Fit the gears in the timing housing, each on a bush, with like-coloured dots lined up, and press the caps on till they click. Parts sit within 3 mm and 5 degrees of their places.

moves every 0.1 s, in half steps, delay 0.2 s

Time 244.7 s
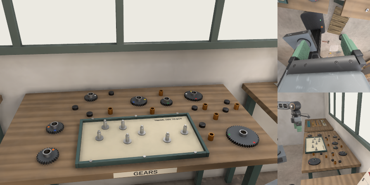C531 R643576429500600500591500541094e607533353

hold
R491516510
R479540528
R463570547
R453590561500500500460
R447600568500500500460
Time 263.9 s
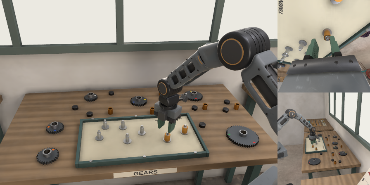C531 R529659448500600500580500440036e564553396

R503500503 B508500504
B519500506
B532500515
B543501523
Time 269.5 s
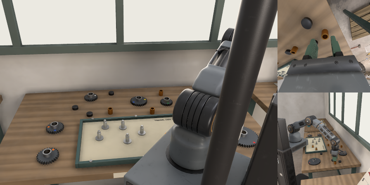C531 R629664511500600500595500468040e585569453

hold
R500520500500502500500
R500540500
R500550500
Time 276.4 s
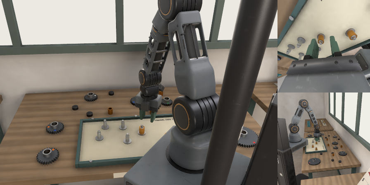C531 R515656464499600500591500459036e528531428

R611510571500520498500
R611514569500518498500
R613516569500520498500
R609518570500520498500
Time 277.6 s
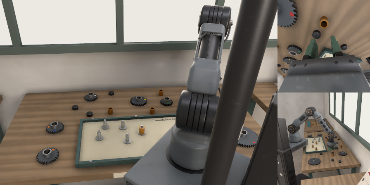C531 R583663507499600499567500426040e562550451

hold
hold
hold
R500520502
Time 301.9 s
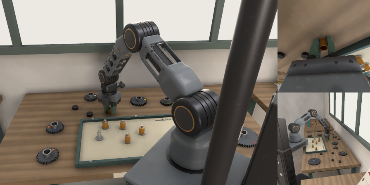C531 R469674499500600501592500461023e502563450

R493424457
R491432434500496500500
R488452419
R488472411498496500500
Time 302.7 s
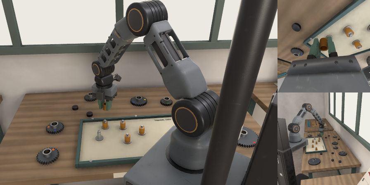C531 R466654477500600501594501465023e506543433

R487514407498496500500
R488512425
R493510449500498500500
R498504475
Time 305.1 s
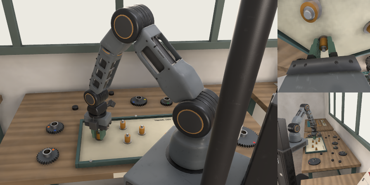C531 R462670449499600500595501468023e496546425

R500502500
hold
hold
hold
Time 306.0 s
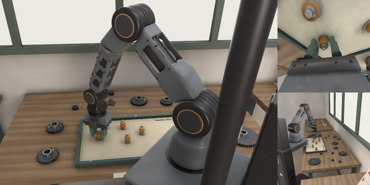C531 R461667449499600501595501469036e496545425

R411460457500438500500
R397494448499436498500
R390518444499436498500
R389526446500436500500
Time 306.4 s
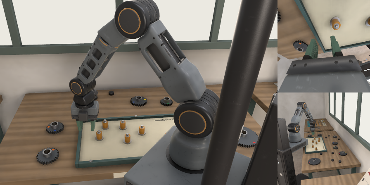C531 R448655442499600501600501504044e498540418

R391530446500436502500
R395532447500438502500
R416526456500452500500
R441518470500466500500
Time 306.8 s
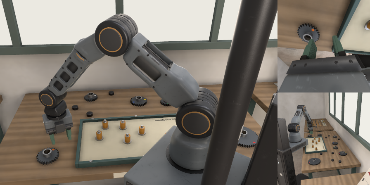C531 R425661431500600500587500549049e485550413

R469510485500482502500
hold
hold
hold
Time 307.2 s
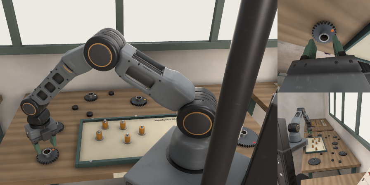C531 R414664425500600500575500566049e477559409

R501516502
R501530502
R501540502
R500536500500500500460
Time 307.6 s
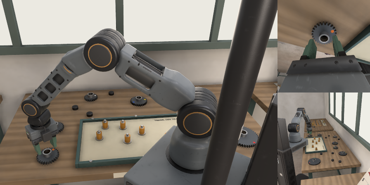C531 R415666425499600500575500566049e477560409

R500524500500500500460
R502512500500500500460
hold
R500500500500500500460
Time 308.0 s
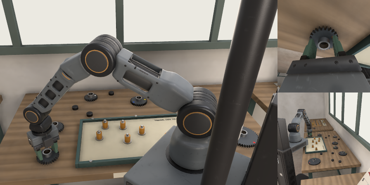C531 R415672426500600500575500566049e475564410

R500500500500500500464
hold
R500500500
hold
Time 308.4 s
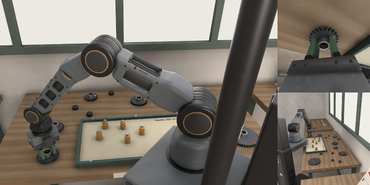C531 R415673426500600500575500566032e475565410

hold
R502476500
R507452504500498500500
R529434515500494500500
R553432527500490500500
R570442537500490500500
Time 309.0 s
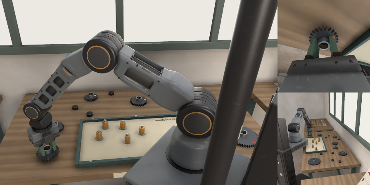C531 R416667426500600500575500567032e477561410

R577454540500490500500
R584468544500488500500
R586478545500488500500
R588486545500490498500
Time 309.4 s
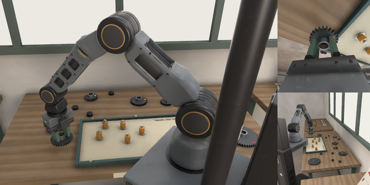C531 R431656434499600500569501572032e487548412

R586488545500490498500
R586496545500488500500
R585504542500490500500
R566512534500492500500
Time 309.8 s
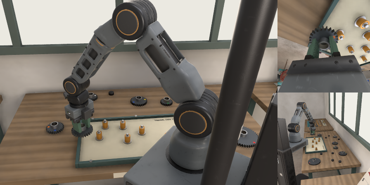C531 R449653443500600500563500578032e497540416

R544512522500494498500
R522508511
hold
hold
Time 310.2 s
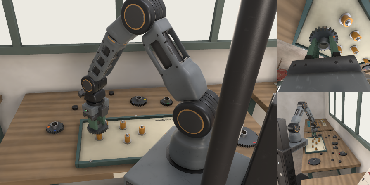C531 R461656449500600500559500581032e503538420

hold
R497512497507500496500
R495524495514500491500
R496524493512498491500
R499514498507500496500
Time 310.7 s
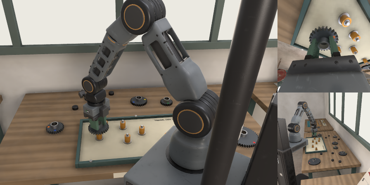C531 R461657449501600502559498581032e502539421

R502506500502500499500
R501502502
R503498505
R506498508
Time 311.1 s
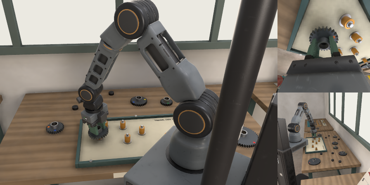C531 R461662448506600508558490581032e498541420

R505500505495500503500
R501502502490500506500
R501504502490500508500
R500504500490500508500
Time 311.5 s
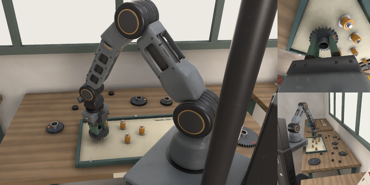C531 R461662449505600506558492581032e499541421

hold
R500500500
hold
hold
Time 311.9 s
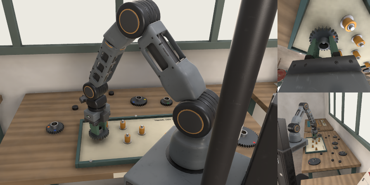C531 R462663449500600500558501581032e499542423

R500504500500502500500
R500512500502504500500
R500518498
R500518498
hold
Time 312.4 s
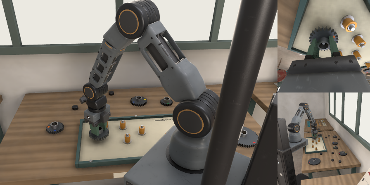C531 R462664449500600500560500580032e499542424

R500506500
hold
hold
R500506500
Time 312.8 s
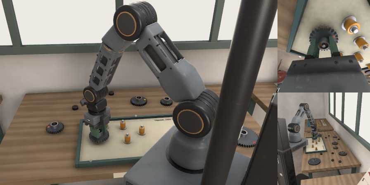C531 R462667449500600500560500580032e497544424

R500510500
R500510500
R500508500500500500513
hold
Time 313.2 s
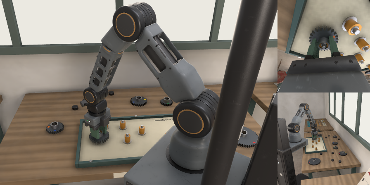C531 R462668449500600500560500580032e497545425

R500504500
hold
hold
hold
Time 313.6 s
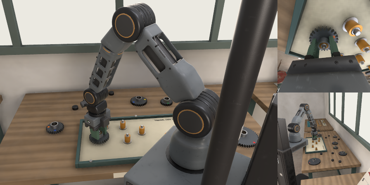C531 R462669449499600501560500580036e496545425

hold
hold
R500474500
R498448501500502500500
R477432509500512500500
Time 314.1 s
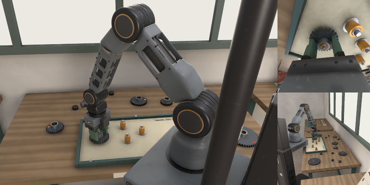C531 R461669449500600500560500580045e496545425

R453436518498524500504
R424458528498530500500
R410488533500532500500
R401510537500532500500
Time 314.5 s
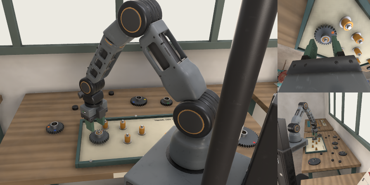C531 R457657451500600500567500575045e500540422

R401518537500530500500
R404522535500530500500
R404526535502530500500
R403528537501530502500
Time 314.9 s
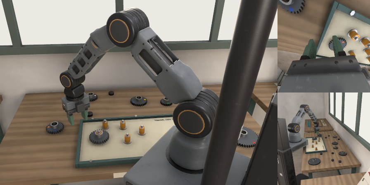C531 R437657458500600500582500558049e491550425

R408526536500530502500
R426520528500524502500
R446516518500516500500
R473508510502508500500
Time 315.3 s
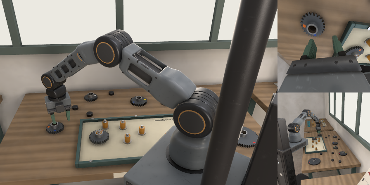C531 R417662466500600500592500538049e480569429

hold
hold
R500500500500500502500
hold
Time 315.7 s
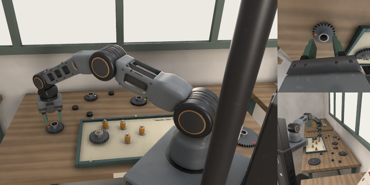C531 R410664468500600500595500531049e477578430

hold
R500516500
R500532500
R500540500
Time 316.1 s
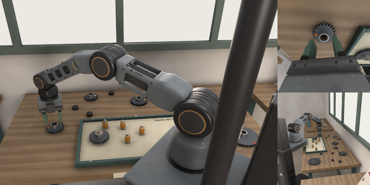C531 R410664468499600500595501531049e477578430

R500536502500500500460
R502526500500500500460
R500512500500500500460
R500502500
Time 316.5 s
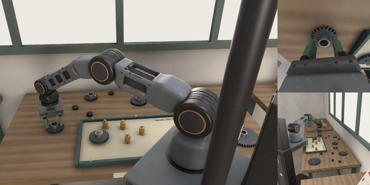C531 R410671469500600500595500531049e476583431

R500500500500500500460
R500500500500500500463
hold
hold
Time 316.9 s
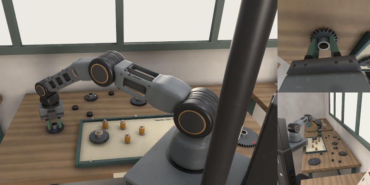C531 R410673469500600500595500531033e475584431

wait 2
R506470501500490500500
R516440500500478500500
R547420501500458500500
R582424498500440500500
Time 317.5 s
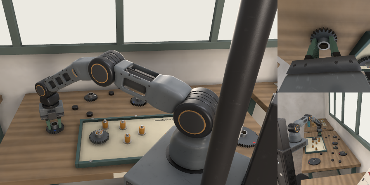C531 R410671468500600500594500533032e476582431

R607442498500430500500
R617460498500428498500
R624478498499428498500
R626486498499428498500
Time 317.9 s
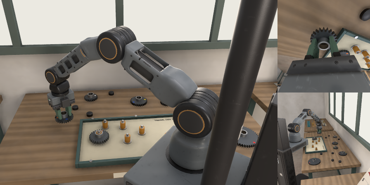C531 R425657468499600500575500567032e485560430

R626494498500428500500
R619502499500430500500
R597510498500444498500
R564512498500462498500
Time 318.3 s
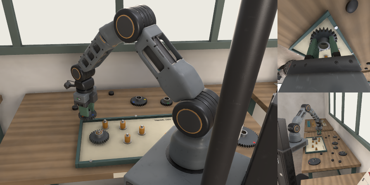C531 R451654468500600500532500595032e499545429

R533508499500478498500
hold
hold
hold
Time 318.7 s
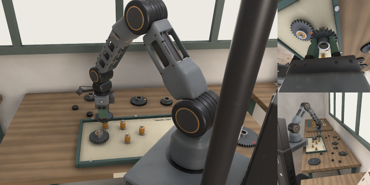C531 R466656467500600500501500600032e505541429

R500514498508500500500
R501528494516500500500
R500528492516502500500
R499514496
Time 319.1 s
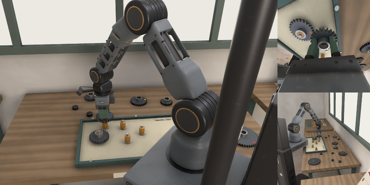C531 R466657468501600502501498600032e504542429

R500506500504500501500
R501502502
R501500506
R500500508498500500500
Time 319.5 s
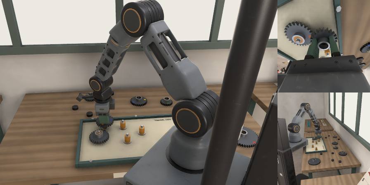C531 R466662467501599510501490599032e502543429

R500500508494500501500
R499500504490500500500
R500504502488500499500
R500506500487500501500
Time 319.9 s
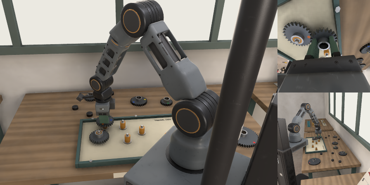C531 R466662467500600508501492600032e502543430

hold
hold
hold
hold
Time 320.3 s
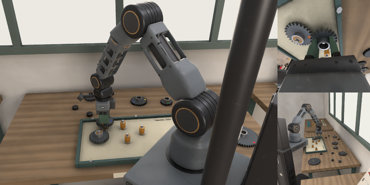C531 R466663468500600500501500600032e502545432

R500504500
R500512500500500498500
R500516500
R500516500
R500510500
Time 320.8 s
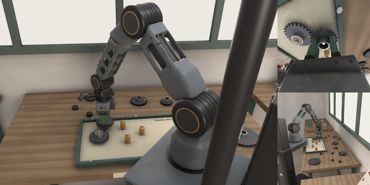C531 R466664468500600500501500600032e501546433

hold
R500502500
hold
R500502500
